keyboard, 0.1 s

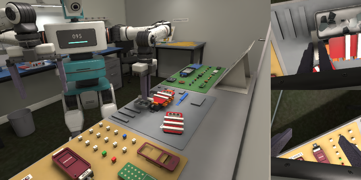R -342 226 535, 0 100 0, 96 0 29, 128. L 33 334 681, -1 100 0, 61 0 79, 12. Camera 417, -2 40 92, 100 5 0

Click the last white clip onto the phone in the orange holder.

L> d17 f3 w8 x12
